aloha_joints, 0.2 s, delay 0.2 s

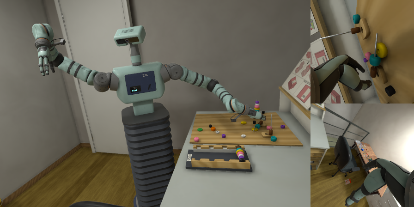R joints 39 127 -9 101 149 -91 42, 338 -421 513, 0 0 -100, 100 0 0, 81, tips 13 -10 103, 18 89 104, 3 90 105. L joints -4 64 -11 95 27 -97 61, 318 663 62, -41 72 -56, -87 -50 0, 16, tips 13 -19 104, 13 -59 105, 5 -36 63. Torso joints 399. Base. Camera 1279 -111 565, -95 15 -29, 19 97 -13
[-0.068, 1.111, -0.187, 1.656, 0.473, -1.698, 1.057, 0.19, 0.013, -0.019, 0.104, 0.013, -0.059, 0.105, 0.005, -0.036, 0.063, 0.684, 2.220, -0.159, 1.759, 2.607, -1.596, 0.735, 1.00, 0.013, -0.010, 0.103, 0.018, 0.089, 0.104, 0.003, 0.090, 0.105, 0.399, 0.000, 0.000, 0.000]

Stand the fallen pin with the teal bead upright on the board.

[-0.058, 1.097, -0.199, 1.646, 0.462, -1.697, 1.059, 0.20, 0.013, -0.019, 0.104, 0.013, -0.059, 0.105, 0.005, -0.036, 0.063, 0.683, 2.219, -0.158, 1.759, 2.606, -1.596, 0.735, 1.00, 0.013, -0.010, 0.103, 0.018, 0.089, 0.104, 0.003, 0.090, 0.105, 0.399, 0.000, 0.000, 0.000]
